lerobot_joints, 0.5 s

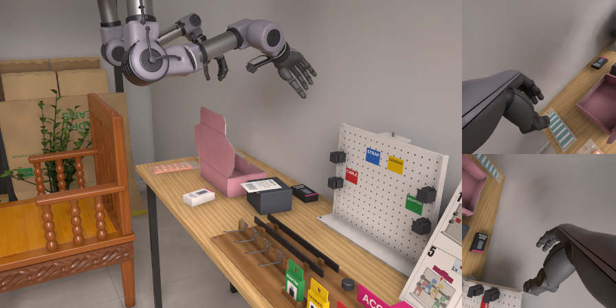R joints -10 16 120 25 -56 -59, 475 -314 387, 51 -32 -80, 59 81 5, 74, tips 15 2 124, 25 91 126, 5 91 125, -15 92 122, -37 91 108. L joints 0 3 115 18 -83 -10, 451 232 362, -9 -11 -99, -96 28 5, 35, tips 15 -22 124, 23 -71 125, 5 -71 125, -13 -72 122, -33 -72 109. Torso joints 744. Base. Camera -268 -1290 588, 44 84 -31, 89 -46 0
{"right_j1.pos": -10.4, "right_j2.pos": 16.0, "right_j3.pos": 119.7, "right_j4.pos": 24.9, "right_j5.pos": -55.8, "right_j6.pos": -59.0, "right_grip.pos": 77, "right_thumb_x.pos": 15.1, "right_thumb_y.pos": 2.1, "right_thumb_z.pos": 124.5, "right_index_x.pos": 24.5, "right_index_y.pos": 91.0, "right_index_z.pos": 125.7, "right_middle_x.pos": 5.0, "right_middle_y.pos": 91.2, "right_middle_z.pos": 125.3, "right_ring_x.pos": -14.8, "right_ring_y.pos": 91.9, "right_ring_z.pos": 121.7, "right_little_x.pos": -37.3, "right_little_y.pos": 90.9, "right_little_z.pos": 108.4, "left_j1.pos": -0.2, "left_j2.pos": 3.1, "left_j3.pos": 114.6, "left_j4.pos": 17.6, "left_j5.pos": -82.7, "left_j6.pos": -10.4, "left_grip.pos": 36, "left_thumb_x.pos": 15.2, "left_thumb_y.pos": -21.8, "left_thumb_z.pos": 124.4, "left_index_x.pos": 22.7, "left_index_y.pos": -71.3, "left_index_z.pos": 125.2, "left_middle_x.pos": 5.0, "left_middle_y.pos": -71.4, "left_middle_z.pos": 125.3, "left_ring_x.pos": -13.0, "left_ring_y.pos": -71.6, "left_ring_z.pos": 121.7, "left_little_x.pos": -33.4, "left_little_y.pos": -72.4, "left_little_z.pos": 109.4, "t1.pos": 743.8, "forward.pos": 0.0, "left.pos": 0.0, "turn_left.pos": 0.0}

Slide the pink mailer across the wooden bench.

{"right_j1.pos": -10.4, "right_j2.pos": 16.0, "right_j3.pos": 119.7, "right_j4.pos": 24.9, "right_j5.pos": -55.8, "right_j6.pos": -59.0, "right_grip.pos": 77, "right_thumb_x.pos": 15.2, "right_thumb_y.pos": 1.9, "right_thumb_z.pos": 124.6, "right_index_x.pos": 24.6, "right_index_y.pos": 90.7, "right_index_z.pos": 125.7, "right_middle_x.pos": 5.0, "right_middle_y.pos": 91.1, "right_middle_z.pos": 125.3, "right_ring_x.pos": -15.2, "right_ring_y.pos": 91.9, "right_ring_z.pos": 121.8, "right_little_x.pos": -37.2, "right_little_y.pos": 91.0, "right_little_z.pos": 108.5, "left_j1.pos": -0.2, "left_j2.pos": 3.1, "left_j3.pos": 114.6, "left_j4.pos": 17.6, "left_j5.pos": -82.7, "left_j6.pos": -10.4, "left_grip.pos": 36, "left_thumb_x.pos": 15.3, "left_thumb_y.pos": -21.8, "left_thumb_z.pos": 124.4, "left_index_x.pos": 22.7, "left_index_y.pos": -71.3, "left_index_z.pos": 125.8, "left_middle_x.pos": 5.0, "left_middle_y.pos": -71.4, "left_middle_z.pos": 125.3, "left_ring_x.pos": -13.3, "left_ring_y.pos": -71.5, "left_ring_z.pos": 121.8, "left_little_x.pos": -33.5, "left_little_y.pos": -72.1, "left_little_z.pos": 109.4, "t1.pos": 743.8, "forward.pos": -91.0, "left.pos": -17.1, "turn_left.pos": 9.6}
